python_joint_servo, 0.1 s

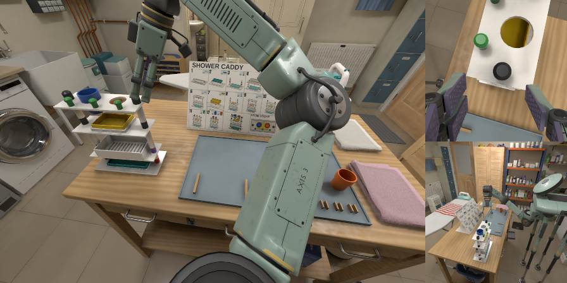R joints 28 112 -56 88 128 -100 -27, 617 246 308, -11 41 -91, 96 27 0, 62. Torso joints 607. Base. Head 8 42. Camera 238 12 492, 73 10 -68, 14 -99 0
arm.servo_j([0.497, 1.951, -0.980, 1.533, 2.226, -1.747, -0.478])
arm.gripper.move(0.062)
torso.move(0.607)
base.move(0.000, 0.000, 0.000)
head.move(0.141, 0.741)

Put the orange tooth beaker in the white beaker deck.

arm.servo_j([0.649, 1.905, -0.944, 1.651, 2.235, -1.744, -0.432])
head.move(0.142, 0.741)
